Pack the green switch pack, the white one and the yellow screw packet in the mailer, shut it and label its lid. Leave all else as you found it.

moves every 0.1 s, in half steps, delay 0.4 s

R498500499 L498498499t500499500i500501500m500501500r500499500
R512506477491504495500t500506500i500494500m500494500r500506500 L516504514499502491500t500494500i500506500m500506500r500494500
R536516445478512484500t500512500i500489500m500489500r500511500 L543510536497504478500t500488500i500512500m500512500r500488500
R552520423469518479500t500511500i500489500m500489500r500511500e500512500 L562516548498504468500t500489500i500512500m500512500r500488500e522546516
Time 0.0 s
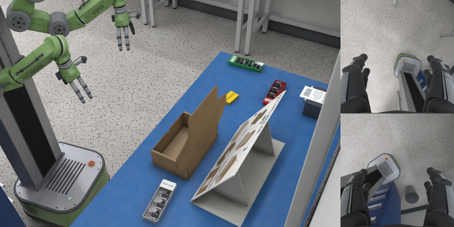C545 R387765563508599515563506423126t518426647i518574647m482574647r482426647e313733537 L435762646507599492490492401126t518574647i518426647m482426647r482574647e361728633

R558516416466518476500t500509499i500490499m500489499r500511499 L568518555499506466500t500491500i500511500m500511500r500489500
R557510414467518474500t500506500i500489500m500489500r500511500 L566516554497506465500t500494500i500511500m500511500r500489500
R559502412465516471500t500505500i500489500m500489500r500511500 L566514554498506463500t500495500i500511500m500511500r500489500
R559496412465514471500t500506500i500488500m500488500r500512500 L564516554498506463500t500495500i500511500m500511500r500489500
R559490414466512469500t500507500i500496500m500496500r500504500 L565516552498506463500t500493500i500509500m500509500r500491500
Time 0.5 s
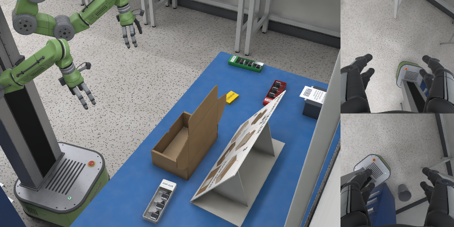C545 R399769546524597491552479417103t518440647i518560647m482559647r482441647e314736537 L449765656528595489484493401103t518560647i518441647m482441647r482559647e366737636

R560482417467510468500t500508500i500496500m500496500r500504500 L567516552498504463500t500492500i500504500m500504500r500496500
R562476418467508468500t500508500i500497500m500497500r500503500 L566518554498504463500t500491500i500503500m500503500r500497500
R563470420467506468500t500501501i500490500m500490500r500510500 L566518554498504463500t500499500i500506500m500506500r500494500
R564464425467504466500t500514499i500471496m500471496r500529496 L567518552500504464500t500488499i500526496m500526496r500474496
R564458429467500466500t500501500i500500499m500500499r500499500 L548512540501504473500t500499500i500501500m500501500r500499500
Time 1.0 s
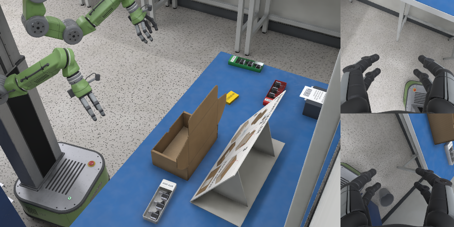C545 R415767524542583463535447422084t518449647i518549647m482549647r482451647e316742538 L466769669553583484478495403081t518551647i518454647m482454647r482546647e371744643

R567454434467498466500t500501499i500507500m500508500r500493500 L519504519501502485500t500492499i500506499m500506499r500494499
R567452438467494466500m500515501r500485501 L501498503t500503500i500487501m500487501r500513501
R570448444466490463500
R572446450468484464500
R578444457468480464500 Lt500501500
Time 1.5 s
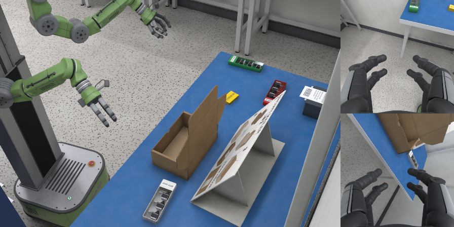C545 R436756503563549440511418444070t518455647i518541646m482541646r482459647e321747538 L481773680571567480473500404061t518542646i518464646m482464646r482536646e375747649

R580444464469476466500
R577448471473470468500
R573454478476466471500 L498498499
R567462483481462475500
R551472488485466482500
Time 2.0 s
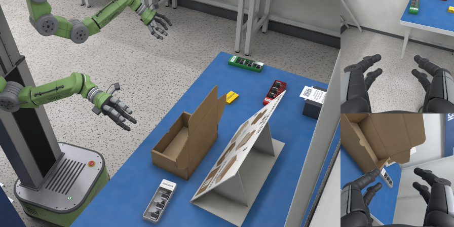C545 R457740491582510444490405469074t518455646i518545646m482545646r482455647e329750536 L481773680571567481474500404072t518544647i518456646m482456646r482544646e375747648

R526482492491476489500
R515490494496484492500
R513492494498488495500
R510492497498488495500
R508492496498486495500e520428486 Le502502501
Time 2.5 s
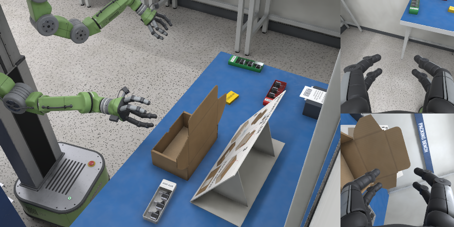C545 R471733489594490467482404478074t518455646i518545646m482545646r482455647e338745531 L481773680571567481473500404072t518544647i518456646m482456646r482544646e375747648

R510496495498482495500e523438482 Le502504501
R516494495499472496500e534446469 Le502504501
R516500495501460498500e539462459 Le502506501
R508506494504452501500e538474450
R494514494508448507500e533486448
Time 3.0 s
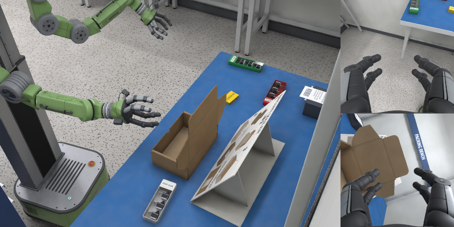C545 R475730488597484481480405478074t518455646i518545646m482545646r482455647e343727527 L481773680571567480473500404072t518544647i518456646m482456646r482544646e375748648

R477520492512448515500e524492447
R463526490516450522500e518498447 Le501492498
R448532491519452530500e511498449
R434538490521452539500e507502449 Le500494500
R420550487524456548500e502510452 Le500498500
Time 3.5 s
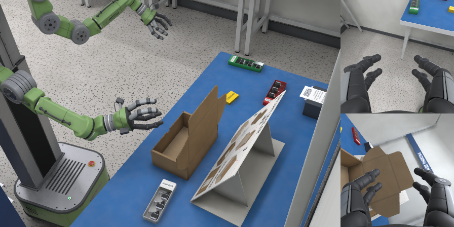C545 R475733488597487519494406467074t518455646i518545646m482545646r482455647e351721515 L481773680571567481473500404072t518544647i518456646m482456646r482544646e375749649

R412550485524462553500e498506455 Le500494500
R408552486521468556500e496506461 Le500494500
R408550486519474557500e495508465 Le500494500
R407550483518480559500e495504471 Le500494500
R407548481515486560500e494498473
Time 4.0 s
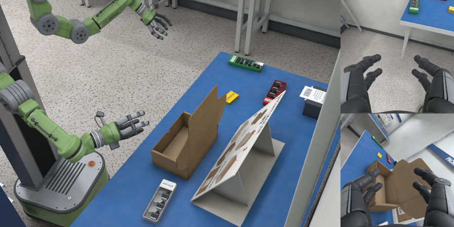C545 R455747486579516559548425455074t518455646i518545646m482545646r482455647e351722503 L481773680571567480473500404072t518544647i518456646m482456646r482544646e375747648

R408546479512490563500e496490475
R408546479510494563500e495492477 Le501510498
R407544477506498563500e494490481
R415540477503500558500e497490484
R450522485501500534500
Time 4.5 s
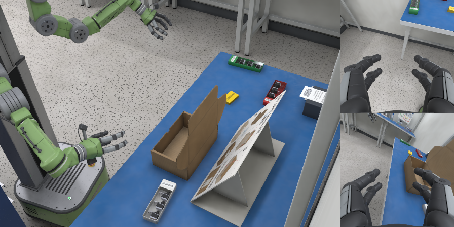C545 R432760482556541572582465456074t518455646i518545646m482545646r482455647e348723496 L481773680571567481473500404072t518544647i518456646m482456646r482544646e375746648

R482508496500500513500
hold
hold
hold
hold
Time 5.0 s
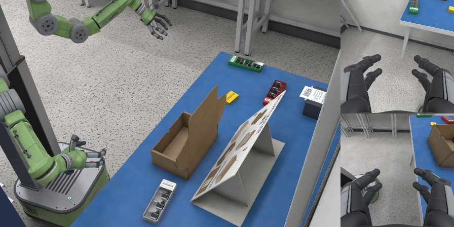C545 R415768477537557573589500455074t518455646i518545646m482545646r482455647e347721493 L481773680571567481473500404072t518544647i518456646m482456646r482544646e375747648

R497496501
L496496499
hold
hold
hold
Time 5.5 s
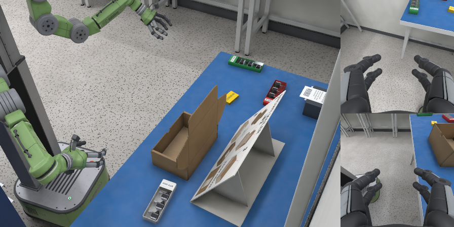C545 R415768477537557573589500455074t518455646i518545646m482545646r482455647e347721493 L481773680571567481473500404072t518544647i518456646m482456646r482544646e375747648

B502501499
B508502497
L499500502 B516504494
B525506492
B532508489
B539509486
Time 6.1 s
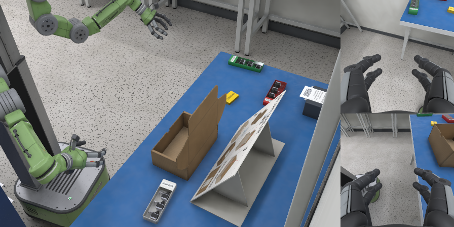C545 R415768477537557573589500455074t518455646i518545646m482545646r482455647e348721493 L482772679572567480473500404072t518544647i518456646m482456646r482544646e376747648

B545511484
B549512483
B552513481
B555513480
B557513480
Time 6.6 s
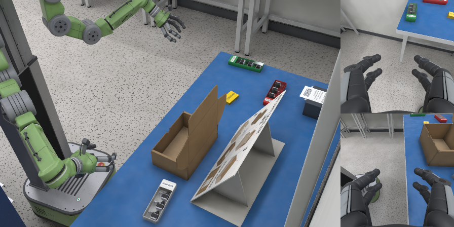C545 R429768470540557571587500451074t518455646i518545646m482545646r482455647e362721489 L504772669570567477469500405072t518544647i518456646m482456646r482544646e397747643

B557513480
B555513480
B553513481
B550512483
B545511484
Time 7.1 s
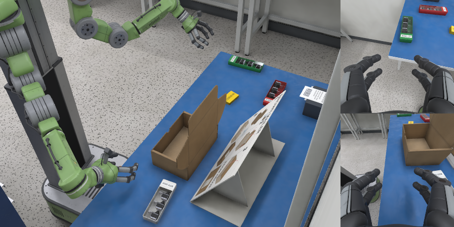C545 R450768458545557568583500445074t518455646i518545646m482545646r482455647e385721481 L540773651568567472462500407072t518544647i518456646m482456646r482544646e431747632

B539510486
B532508488
B525506491
B517504494
B509503497
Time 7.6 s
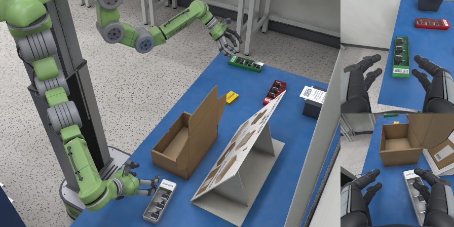C545 R469768445550557565579500439074t518455646i518545646m482545646r482455647e403721474 L572773631566567468456500410072t518544647i518456646m482456646r482544646e459747621

hold
hold
hold
hold
hold
